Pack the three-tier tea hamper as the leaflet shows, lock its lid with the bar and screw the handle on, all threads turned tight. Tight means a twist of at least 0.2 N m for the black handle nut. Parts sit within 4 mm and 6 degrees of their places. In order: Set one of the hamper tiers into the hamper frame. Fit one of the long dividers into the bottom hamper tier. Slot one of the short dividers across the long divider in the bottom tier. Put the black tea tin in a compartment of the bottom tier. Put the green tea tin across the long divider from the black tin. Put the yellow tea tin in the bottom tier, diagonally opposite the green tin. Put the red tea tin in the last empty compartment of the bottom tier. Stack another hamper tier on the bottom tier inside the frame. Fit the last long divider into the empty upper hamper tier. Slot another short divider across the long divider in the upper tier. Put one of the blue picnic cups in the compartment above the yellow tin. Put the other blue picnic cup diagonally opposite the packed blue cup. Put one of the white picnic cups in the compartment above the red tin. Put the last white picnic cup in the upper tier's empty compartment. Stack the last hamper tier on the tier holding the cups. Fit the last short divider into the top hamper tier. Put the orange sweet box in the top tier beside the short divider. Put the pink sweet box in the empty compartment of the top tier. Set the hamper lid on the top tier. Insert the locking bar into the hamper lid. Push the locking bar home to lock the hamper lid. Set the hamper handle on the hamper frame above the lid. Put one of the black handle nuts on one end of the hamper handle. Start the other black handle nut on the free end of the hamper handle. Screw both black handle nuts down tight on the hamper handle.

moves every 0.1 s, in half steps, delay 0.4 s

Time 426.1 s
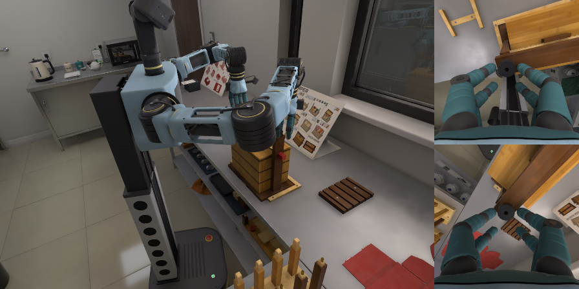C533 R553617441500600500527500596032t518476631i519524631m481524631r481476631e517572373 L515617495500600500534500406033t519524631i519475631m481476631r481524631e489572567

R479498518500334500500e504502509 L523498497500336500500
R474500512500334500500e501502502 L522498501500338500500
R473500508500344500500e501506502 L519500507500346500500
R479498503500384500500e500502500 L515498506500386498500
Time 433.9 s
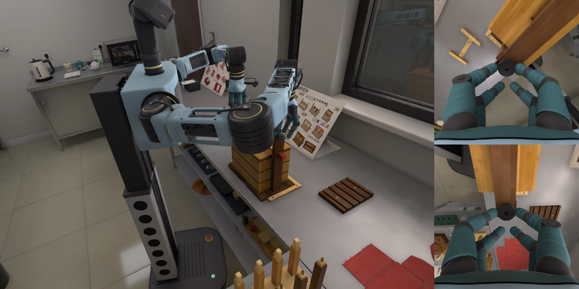C533 R550617438500600500590500544026t518479631i519521631m481513631r481490631e515571370 L515617499501600500466500406027t519521631i519478631m481490631r481513631e488574569

Rt500498501i500503501m500498502 Lt500488496i500518494m500517491r500484492
Rt500498501 Lt500495500i500505500m500502499r500496499
Rm500496500 Lt500497500i500504499m500506498r500494498
Rt500507498i500489497m500489495r500510496 Lt500487495i500520492m500521488r500479488
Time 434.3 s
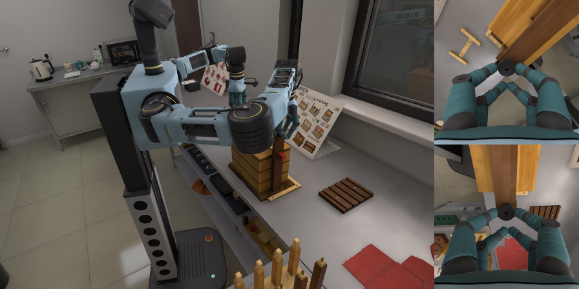C533 R550617438500600500590500544021t518481631i519518630m481509630r481497629e515571370 L515617499501600500466500406027t519521631i519478631m481494632r481508631e488574569

Rt500519493i500472488m500474484r500525484 Lt500476488i500535480m500534474r500466475
Rt500527486i500460476m500463471r500537470 Lt500472485i500540474m500539467r500461468
R496498499500502500500t500527485i500460474m500463469r500538468 L500498500500502500500i500540475
R494498499500516500500t500527486i500460474m500463470r500537469 L501498502500516500500i500540475
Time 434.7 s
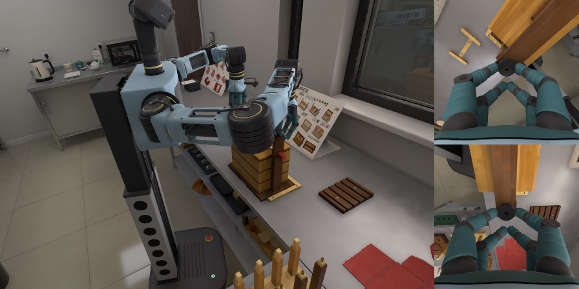C533 R550617438500600500590500544026t518479631i519521631m481508632r481494631e515571370 L515617499501600500466500406023t519520631i519480631m481495631r481507631e488574569

R492498498500532500500 L503498505500532500500
R490498498500546500500 L504498507498546500500
R488498497500554500500 L506498508498554500500
R488498497500556500500 L509498506500556500500
